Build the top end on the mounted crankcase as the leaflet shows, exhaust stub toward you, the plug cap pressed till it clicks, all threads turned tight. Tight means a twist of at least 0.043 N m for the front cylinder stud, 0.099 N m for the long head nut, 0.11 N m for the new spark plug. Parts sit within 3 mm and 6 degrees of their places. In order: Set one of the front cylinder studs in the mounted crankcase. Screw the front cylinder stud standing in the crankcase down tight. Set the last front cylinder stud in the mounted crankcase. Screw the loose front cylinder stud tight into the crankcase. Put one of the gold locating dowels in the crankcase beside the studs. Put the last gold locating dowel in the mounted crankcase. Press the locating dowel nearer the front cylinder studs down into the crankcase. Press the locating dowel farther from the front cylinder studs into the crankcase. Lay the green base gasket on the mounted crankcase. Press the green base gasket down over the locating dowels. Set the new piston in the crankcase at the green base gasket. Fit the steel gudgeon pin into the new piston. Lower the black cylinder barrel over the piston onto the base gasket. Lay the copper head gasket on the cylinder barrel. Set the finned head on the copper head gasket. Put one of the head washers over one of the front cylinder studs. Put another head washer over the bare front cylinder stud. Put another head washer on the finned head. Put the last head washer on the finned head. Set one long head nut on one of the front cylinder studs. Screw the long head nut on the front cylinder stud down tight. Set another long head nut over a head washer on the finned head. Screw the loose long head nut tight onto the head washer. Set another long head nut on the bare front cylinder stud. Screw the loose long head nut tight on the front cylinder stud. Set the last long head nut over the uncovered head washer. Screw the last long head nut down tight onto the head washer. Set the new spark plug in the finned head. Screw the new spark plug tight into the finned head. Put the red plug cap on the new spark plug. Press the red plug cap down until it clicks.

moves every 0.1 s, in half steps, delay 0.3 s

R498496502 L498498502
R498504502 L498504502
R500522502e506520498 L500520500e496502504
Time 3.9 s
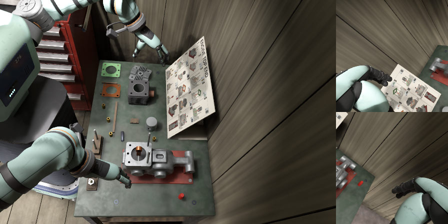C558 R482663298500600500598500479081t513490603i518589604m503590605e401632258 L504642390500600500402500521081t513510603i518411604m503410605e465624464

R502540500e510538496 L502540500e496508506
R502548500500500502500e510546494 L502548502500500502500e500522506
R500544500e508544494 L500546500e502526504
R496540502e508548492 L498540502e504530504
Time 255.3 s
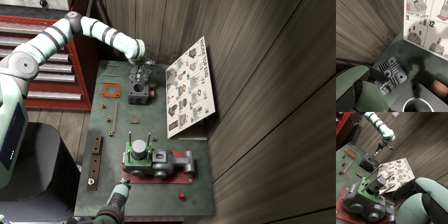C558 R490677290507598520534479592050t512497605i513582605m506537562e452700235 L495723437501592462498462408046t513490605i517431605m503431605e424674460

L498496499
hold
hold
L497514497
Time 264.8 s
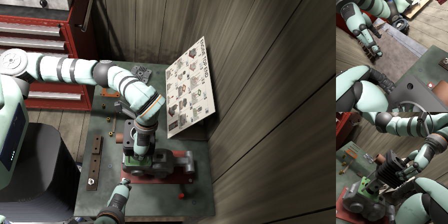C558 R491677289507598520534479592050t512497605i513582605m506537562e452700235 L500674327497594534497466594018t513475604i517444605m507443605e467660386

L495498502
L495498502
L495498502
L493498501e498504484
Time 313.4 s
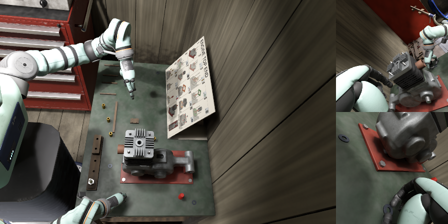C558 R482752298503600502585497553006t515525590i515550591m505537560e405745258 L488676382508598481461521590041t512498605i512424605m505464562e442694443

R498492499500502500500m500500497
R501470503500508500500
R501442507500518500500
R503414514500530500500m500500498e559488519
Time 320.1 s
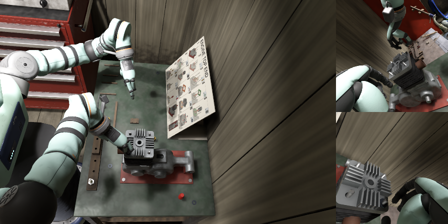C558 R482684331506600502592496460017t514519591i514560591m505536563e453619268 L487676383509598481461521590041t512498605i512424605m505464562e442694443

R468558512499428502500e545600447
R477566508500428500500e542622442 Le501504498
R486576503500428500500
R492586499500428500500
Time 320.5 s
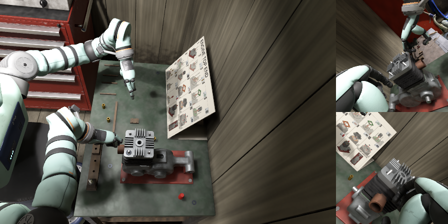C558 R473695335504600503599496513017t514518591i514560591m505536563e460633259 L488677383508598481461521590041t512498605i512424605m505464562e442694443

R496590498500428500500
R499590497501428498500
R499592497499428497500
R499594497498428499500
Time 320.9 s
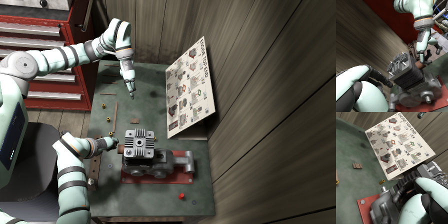C558 R471713336502600504578496563017t514518591i514560591m505536563e464659246 L488677382508598481461521590041t512498605i512424605m505464562e442694443

R498594499500426500500
R498588499500430500500
R499576497500440500500
R501560498501450498500
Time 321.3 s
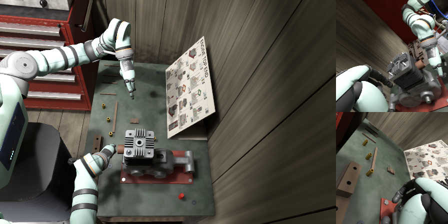C558 R471734336500600504533496594017t514518591i514560591m505536563e462674240 L487676382508598481461521590041t512498605i512424605m505464562e442694443

R500532500502470496500
hold
hold
hold
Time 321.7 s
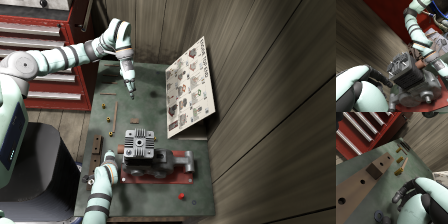C558 R471747336500600504498496600017t514518591i514560591m505536563e463678243 L488677382508598481461521590041t512498605i512424605m505464562e442694443

hold
hold
R498512499
R497524497
R497524497
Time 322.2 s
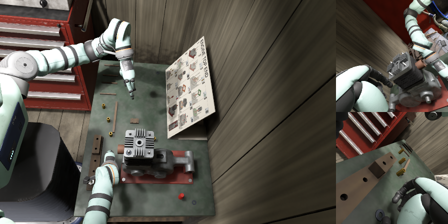C558 R471747336500600504497496600017t514518591i514560591m505536563e463678243 L488676382508598481461521590041t512498605i512424605m505464562e442694443

R498516499
R498508499
hold
hold
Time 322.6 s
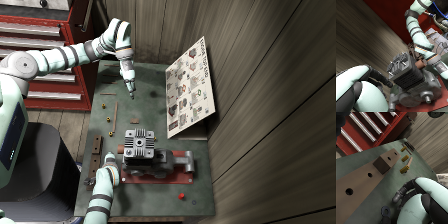C558 R471752335500600504497496600017t514518591i514560591m505536563e463682244 L488677382508598481461521590041t512498605i512424605m505464562e442694443

hold
Rt499500501
Rt500505500i500495500
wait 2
R497496501i500495500
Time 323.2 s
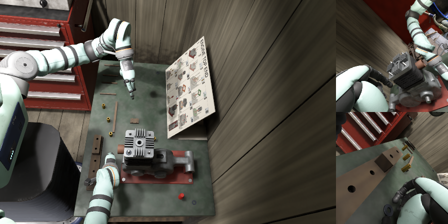C558 R471752335500600504497496600016t514519590i514559592m505536563e463682244 L487676382508598481461521590041t512498605i512424605m505464562e442694443

Ri500495500
R496498498500500500500t500502500
Rt500503500i500495500
Rt500503500i500495500
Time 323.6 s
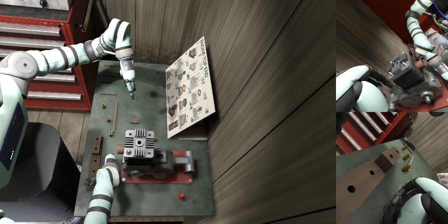C558 R471752336500600504497496600009t514524590i515553592m505536563e463682244 L488677382508598481461521590041t512498605i512424605m505464562e442694443

R498498499t500499500i500499499
Rt501502499i501497498m500500499
R498500499m500500497
Rt501504499i501496499
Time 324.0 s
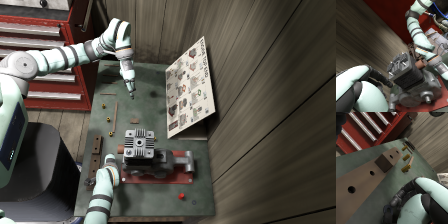C558 R471752335500600504497496600006t514525591i515551592m505536563e463682244 L487676382508598481461521590041t512498605i512424605m505464562e442694443

Ri500496498m500500497
Rt500503499m500500497
hold
R498482499500502500500m500500498
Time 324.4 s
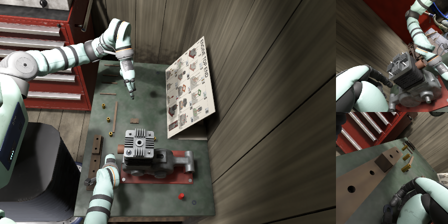C558 R471752335500600504497496600006t515525590i515551592m506536560e463682244 L488676382508598481461521590041t512498605i512424605m505464562e442694443

R500454500500508500500
R504426502500514500500t500505498i501495498m500501498
R506404502500522500500
R506392502500528500500
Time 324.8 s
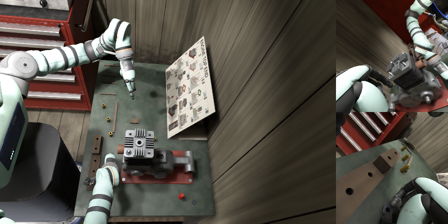C558 R472748336500600504500496600006t515525591i515550591m506537557e463679243 L488677382508598481461521590041t512498605i512424605m505464562e442694443

R507390503500530500500t500506497i501494497m500500498
R507388505500528500500
R507390505499528502500
R507390503499530502500
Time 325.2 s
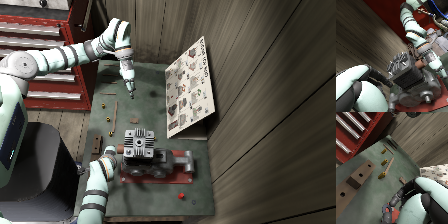C558 R474726336501600504519496598007t515525591i515550592m506537555e462664241 L487676382508598481461521590041t512498605i512424605m505464562e442694443

R507390503500530500500m500501499
R509390504500528500500
R511392505500528500500e478422516
R529408513500530500500e486438527
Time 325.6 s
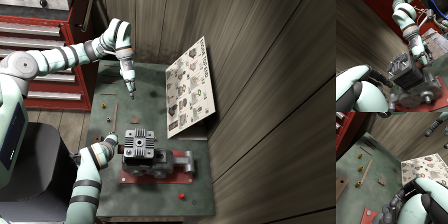C558 R476702337501600503541497591007t515525591i515550592m506537554e459647242 L488677382508598481461521590041t512498605i512424605m505464562e442694443

R559436525500534500500e502462545
R570474530500530500500
R559508525501520498500
R535520515501510498500
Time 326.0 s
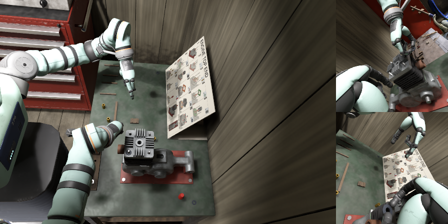C558 R483683341501600503561497579007t515525591i515550592m506538553e457634248 L487676382508598481461521590041t512498605i512424605m505464562e442694443

R514512504501504498500
hold
hold
hold
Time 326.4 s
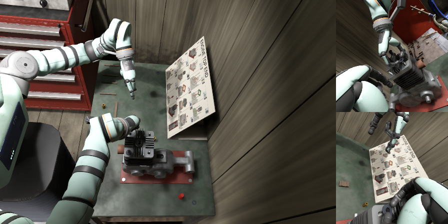C558 R492685345502600502569497573007t515525591i515550592m506538553e460635254 L488677383508598481461521590041t512498605i512424605m505464562e442694443

hold
hold
hold
R497498497507500494500
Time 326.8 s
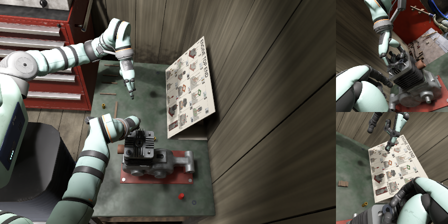C558 R492685344502600503569497573007t515525591i515550592m506538553e460635254 L487676382508598481461521590041t512498605i512424605m505464562e442694443

R497498497512500492500
R498496495509500495500
hold
R498498499
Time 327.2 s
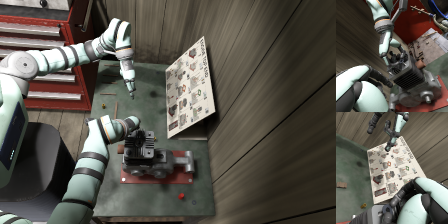C558 R492685345505600507568491572007t515525591i515550592m506538553e459636252 L488677382508598481461521590041t512498605i512424605m505464562e442694443

hold
hold
hold
R499502497501500498500
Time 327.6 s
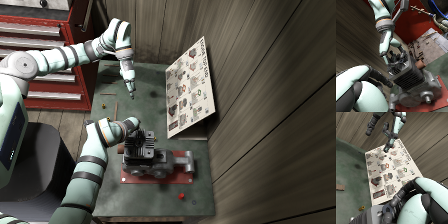C558 R492685344506599508568490572007t515525591i515550592m506538553e459636251 L488677382508598481461521590041t512498605i512424605m505464562e442694443

R499506497
R497508497
R496506498
hold
hold
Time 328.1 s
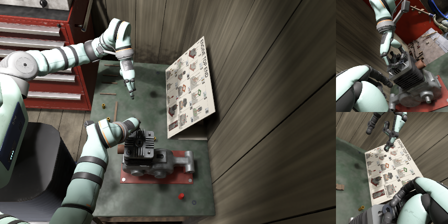C558 R493687344506599509568489572007t515525591i515550592m506538553e460637251 L488676382508598481461521590041t512498605i512424605m505464562e442694443

hold
R498492499
R498486499
R498486499
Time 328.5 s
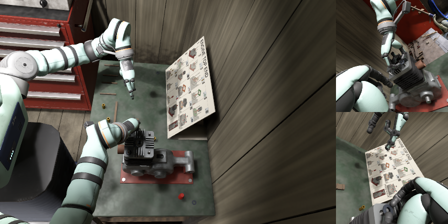C558 R492687344506599509568489572007t514526590i515551592m506538553e460637251 L487676382508598481461521590041t512498605i512424605m505464562e442694443

hold
hold
hold
hold
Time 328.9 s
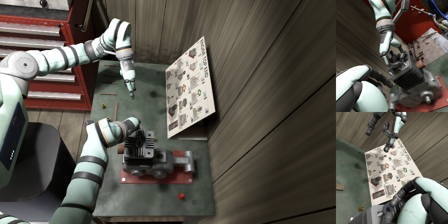C558 R493685344506599508568489572007t514526590i515551592m506538553e459636251 L488677382508598481461521590041t512498605i512424605m505464562e442694443

R497498497505500509500
R497498497509500519500
R499496497507500514500
hold
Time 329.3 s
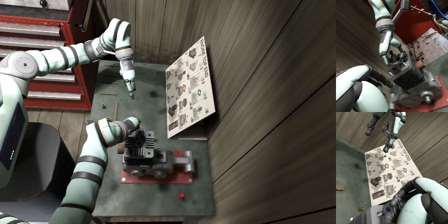C558 R492685344504599510568490572007t515526590i515551592m506538553e459637250 L488676382508598481461521590041t512498605i512424605m505464562e442694443

hold
hold
R496504498499500502500
R496508498
R496508498
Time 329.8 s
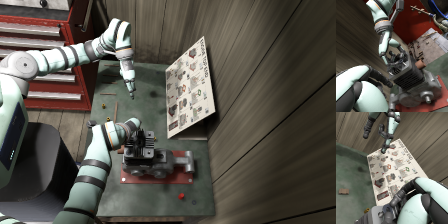C558 R492685344498599513569492572007t515526590i515551592m506538553e460638249 L487676382508598481461521590041t512498605i512424605m505464562e442694443

R496506498498500499500
R496502498
hold
Rt500504499
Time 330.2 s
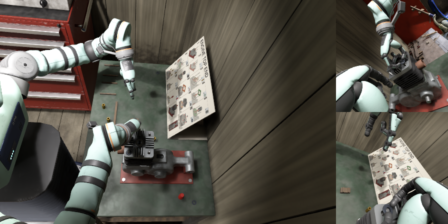C558 R492687344497599512569493572007t515526590i515551592m506538553e460639250 L488676382508598481461521590041t512498605i512424605m505464562e442694443

hold
R498498499
hold
hold
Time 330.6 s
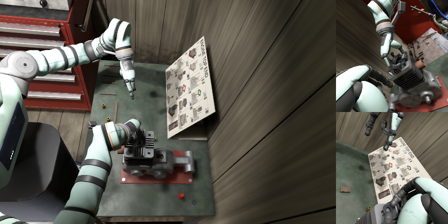C558 R492687344497599512569494572007t514526590i515551592m506538553e460639250 L488677382508598481461521590041t512498605i512424605m505464562e442694443

R497498497
R498498499
R498498499
hold
hold
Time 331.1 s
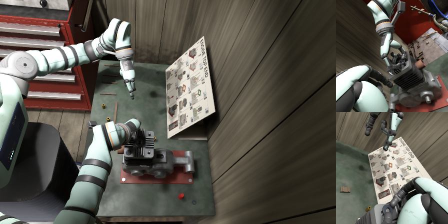C558 R492687344497599512569494572007t515525590i515551592m506538553e460639250 L488677382508598481461521590041t512498605i512424605m505464562e442694443

hold
Rt500502499i501497499
Rt500499500i500501500
hold
Rt500498500i500502500
Rt500497500i500503500
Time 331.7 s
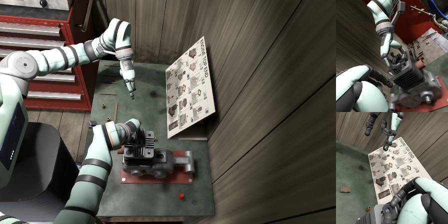C558 R492687344497599512569494572007t515525590i515551592m506538553e460639250 L488676382508598481461521590041t512498605i512424605m505464562e442694443

Rt499495501i499504500
Rt499493501i499506500m500499504
Rt499493501m500500505
Rt499494501m500500505
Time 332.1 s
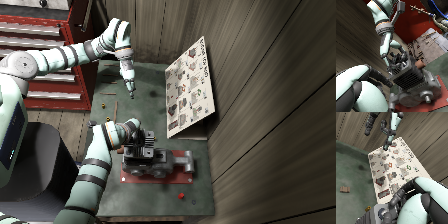C558 R492687344497599512569494572009t515524590i515553592m506538553e460639250 L488677382508598481461521590041t512498605i512424605m505464562e442694443

R497498497t499495501m500500505
R497488497
R495472496m500499503
R495470496t500500501m500499502
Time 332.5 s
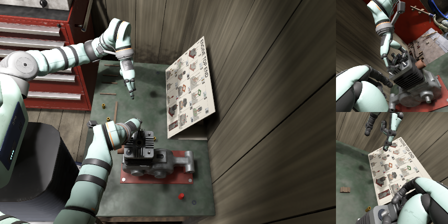C558 R492687345497599512569494572016t514519590i514558592m506538558e460639250 L488677383508598481461521590041t512498605i512424605m505464562e442694443

R496484498t501504500
hold
hold
hold
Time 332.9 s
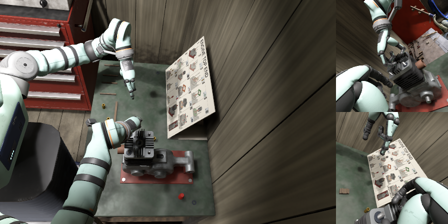C558 R492683344497599512569494572019t514516591i514558592m506537562e459637250 L487676382508598481461521590041t512498605i512424605m505464562e442694443

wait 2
Lt500501500
Lt500504500i500496500
Lt500508500i500491500
Lt500511499i500489499
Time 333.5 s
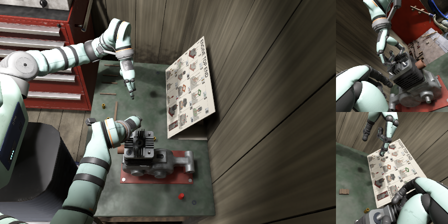C558 R492683344497599512569494572015t514520591i514558592m506536562e459637250 L488676382508598481461521590043t512499605i512423605m505464562e442694443

Lt500509498i500492498
hold
hold
hold
hold
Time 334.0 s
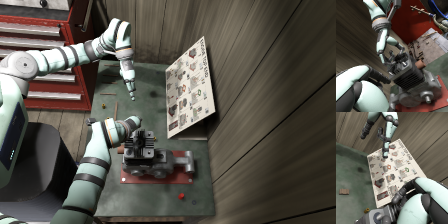C558 R492683344497599512569494572015t514520591i514558592m506536562e459637250 L488676382508598481461521590058t513509604i512414605m505464562e442694443

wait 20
R496492468501494498500 L506514522501484503500t500493501i500504500
R496488433502486494500 L514536548501468503500t500489498i500509495
R493482405504480491500 L520552565501458503500t500485492i500511491e454544520
R492480388504478491500 L525560578502448505500t500486487i500508489e450548515
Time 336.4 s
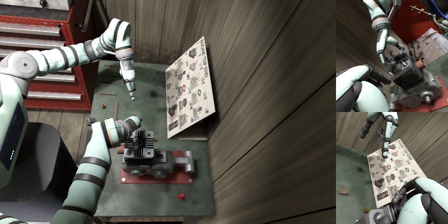C558 R492682342497599512568493573015t514520591i514558592m506536562e458637247 L488678385508598481456521588057t512509603i512415605m505464562e440695444

R493482379504476491500 L529564584501444507500t501489489i501508489e450546511
R494482378502474490500 L530568587502444505500t501489493i501510493e454546506
R495484380502474490500 L530570587504442506500t501490497i501510496e459544500
R495488385504476491500 L530568587504442506500t500497499i500500498e466540492
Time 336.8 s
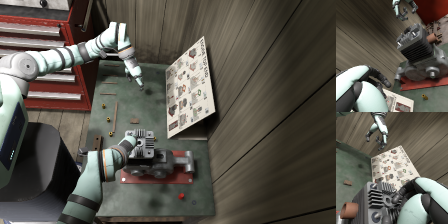C558 R491679319502599515554486583015t514520591i514558592m506536562e447643226 L494691401511598485427518566033t513492593i513428595m505464562e429704448

R495492400503480493500 L529566589504442506500t500494499i501505499m500500499e472538488
R495496421502484494500 L529568589502442505500t500499500i500503500m500499500e480536485
R497496457 L531568590502442505500e487532484
R499498487500496500500 L532570588504442506500i500501500m500500501e495526482
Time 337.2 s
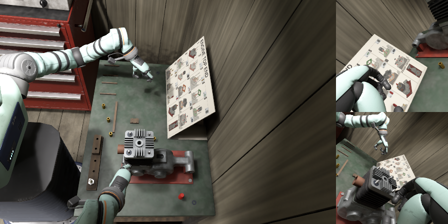C558 R490677295507598519538480590015t514520591i514558592m506536562e431648212 L501707421511599491405513529022t514484590i513435591m505464562e421714448

R500498500 L532568588504442506500t500496499i501506498m500500499e500522480
L531568590504444506500t500499500i500501500m500500501
L530568587505444504500t500497499i500504499m500500499
L530568587503442503500t500501500i499497501m500500501
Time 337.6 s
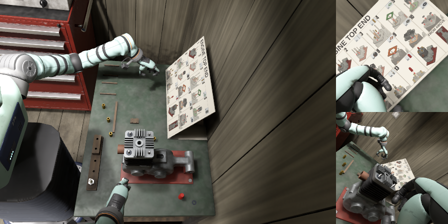C558 R490677290507598520534479592015t514520591i514558592m506536562e428649210 L508723441509600496401508487018t514482590i514440591m505463562e419719444

L531566585502442505500
L530562583504446506500
L525550568505456504500t500501501
L516536548504468502500
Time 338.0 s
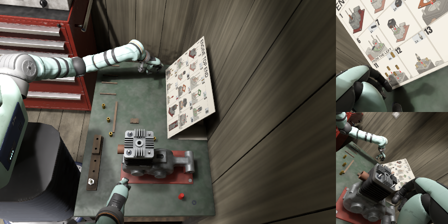C558 R490677290507598520534479592015t514520591i514558592m506536562e428649210 L515738460505600500415504447016t514481590i514441591m505463562e423720441

L509518526503482499500
hold
hold
hold
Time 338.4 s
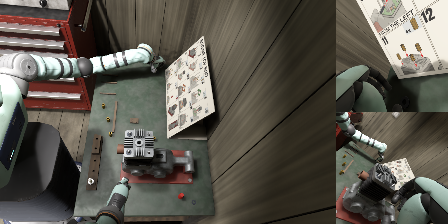C558 R490677290507598520534479592015t514520591i514558592m506536562e428649210 L519747472502600502431503428017t514481591i514439591m505463563e430717438

hold
hold
hold
hold
R497496501
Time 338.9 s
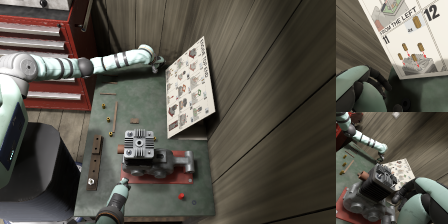C558 R490677290507598520534479592015t514520591i514558592m506536562e428649210 L519747472503600503431504428017t514481591i514439591m505463563e430717438

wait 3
L496510494
L494522489
L495522491
L497516497
L496508498
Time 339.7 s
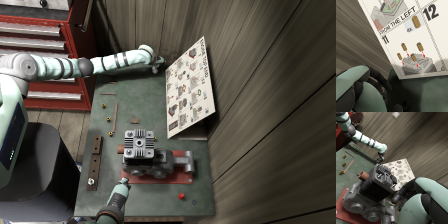C558 R490677290507598520534479592015t514520591i514558592m506536562e428649210 L519749471503600503431504428017t514481591i514439591m505463563e429719438

hold
hold
hold
L498498499
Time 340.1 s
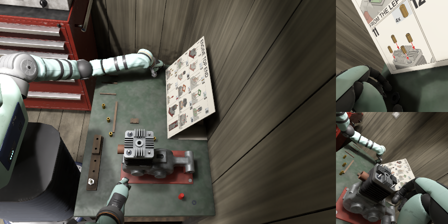C558 R490677290507598520534479592015t514520591i514558592m506536562e428649210 L518753470503600503431504428017t514481591i514439591m505463563e428719437

L498500499t500497500i500502500
Lt501495500i501505500
hold
Li501505500
Li500504500
Li500504500
Lt500498500i500504500
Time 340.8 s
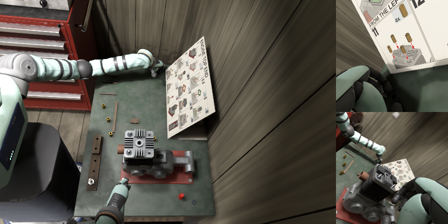C558 R490677290507598520534479592015t514520591i514558592m506536562e428649210 L518753470503600503431504428011t514478590i515444591m505463563e428719437

Lt500497500i500504500
Lt500496500i500504500
Lt500500499i500501500
Lt501497498i501503498m500500498
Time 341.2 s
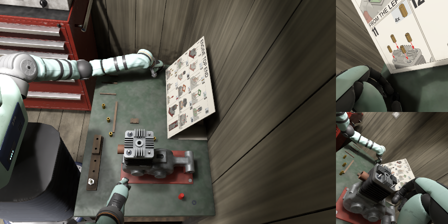C558 R490677290507598520534479592015t514520591i514558592m506536562e428649210 L518753470503600503431504428008t514476590i515448591m506463563e428719437

Lm500500497
L498500499t501496499i501504498
L498502499m500500497
Lt500496499i500505499m500500497
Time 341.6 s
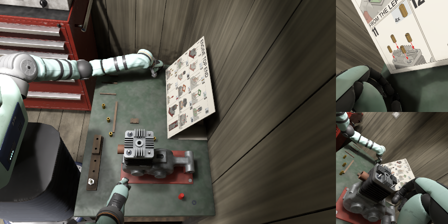C558 R490677290507598520534479592015t514520591i514558592m506536562e428649210 L518753470503600503431504428007t515475590i515449591m506463561e428719437

hold
hold
L497500501t501495498i501506498m500500497
hold
hold
